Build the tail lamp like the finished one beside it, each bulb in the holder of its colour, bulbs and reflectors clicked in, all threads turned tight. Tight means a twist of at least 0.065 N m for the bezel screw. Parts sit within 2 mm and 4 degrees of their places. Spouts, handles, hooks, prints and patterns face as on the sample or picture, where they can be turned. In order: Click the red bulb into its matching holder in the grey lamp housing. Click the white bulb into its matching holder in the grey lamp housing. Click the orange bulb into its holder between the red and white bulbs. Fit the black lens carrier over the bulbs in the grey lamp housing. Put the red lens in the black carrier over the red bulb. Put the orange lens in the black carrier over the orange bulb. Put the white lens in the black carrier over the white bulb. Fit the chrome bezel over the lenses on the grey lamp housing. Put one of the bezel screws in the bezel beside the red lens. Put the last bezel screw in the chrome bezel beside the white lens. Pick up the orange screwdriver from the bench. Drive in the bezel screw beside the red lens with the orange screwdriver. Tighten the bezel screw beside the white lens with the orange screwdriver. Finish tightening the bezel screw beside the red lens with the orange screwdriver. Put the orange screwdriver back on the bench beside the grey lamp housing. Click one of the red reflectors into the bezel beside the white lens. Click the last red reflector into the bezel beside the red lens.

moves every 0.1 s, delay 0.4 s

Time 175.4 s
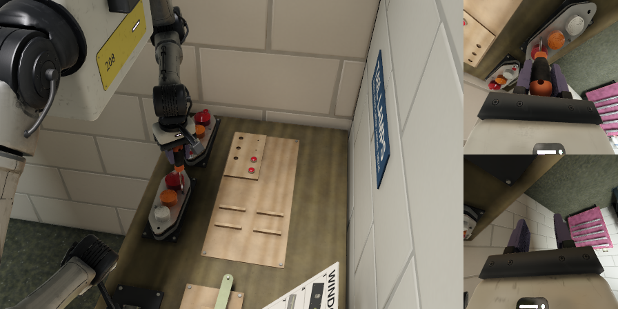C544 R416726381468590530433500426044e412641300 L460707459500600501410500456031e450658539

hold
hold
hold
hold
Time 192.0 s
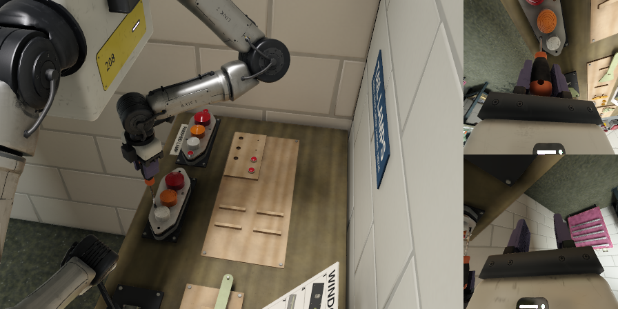C544 R416726381468590530433500426044e412641300 L442705446500600500574500432031e515647482

L501500500500442500500
L501500500500442500500
L500500500500442500500e458514537
L500500500499442500500
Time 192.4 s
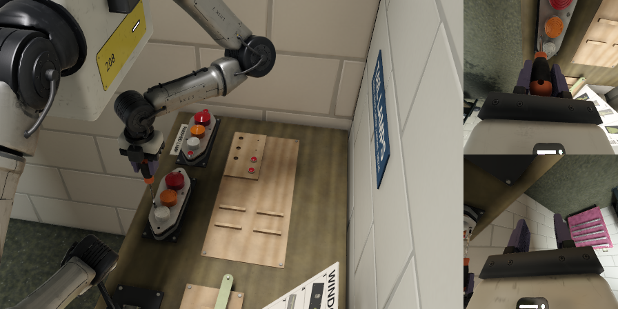C544 R416726381468590530433500426044e412641300 L442704446500600500599500488031e508654495

L500500501500441500500
L500500500500441500500
L500500500500441500500
L500500501500442499500
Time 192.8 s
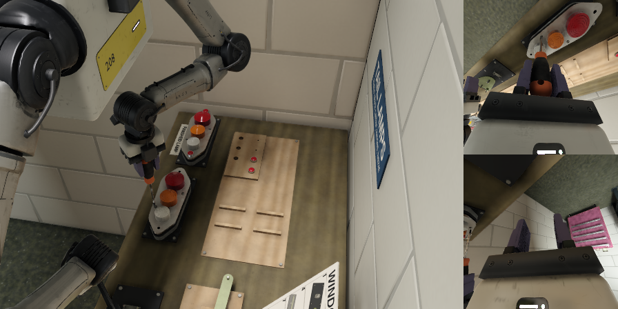C544 R416726381467590530433500426044e412641300 L443705446500600500569500572031e488661514

L500500501500442499500
L500499500499442500500
L500500500499442500500
L500500500500442500500
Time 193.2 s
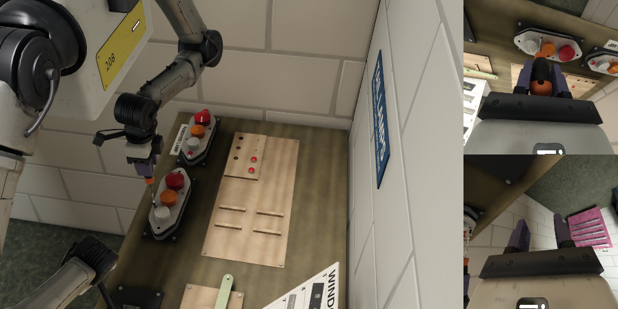C544 R416726381467590530433500426044e412641300 L443705446500600500493500600031e470664523

L499500500500441500500
L499499500500441500500
L499499501499441500500
L499499500499442500500
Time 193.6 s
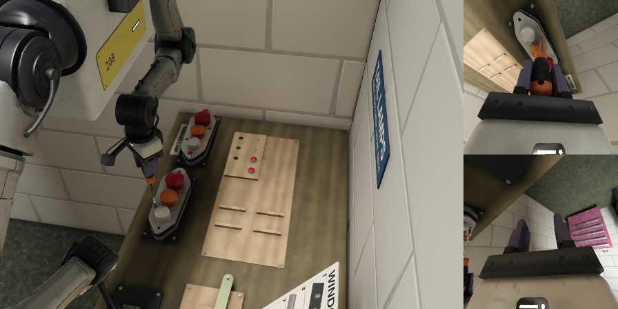C544 R416726381468590530433500426044e412641300 L443705447500600500429500570031e457664527

L499500500500442500500
L499500499500442500500
L500500499500442500500
L500499500500442500500e452488484
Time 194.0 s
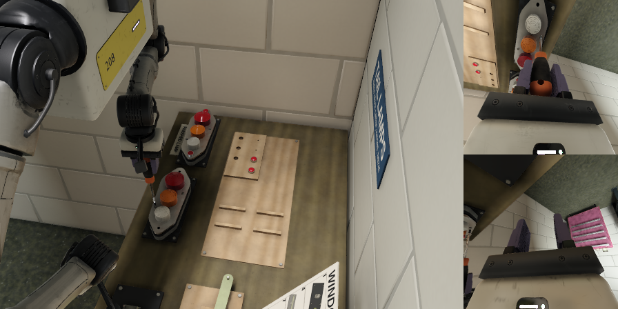C544 R416726381467590530433500426044e412641300 L442705447500600500401500484031e432662528

L500499500500441500500
L499499499500441500500
L499499499500442500500
L499500499500442500500e455479467
